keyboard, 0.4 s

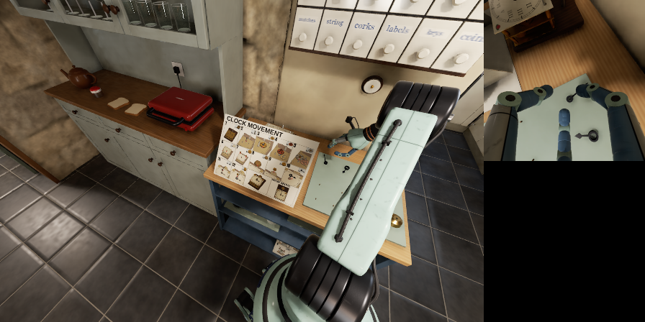R 440 603 618, -45 81 36, 89 42 17, 40, tips 0 -27 146, 24 14 147, -24 14 147. Base. Camera 1529, 0 75 66, 100 0 0

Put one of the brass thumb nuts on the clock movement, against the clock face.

> d86 f7 s29 i3 q15 l32
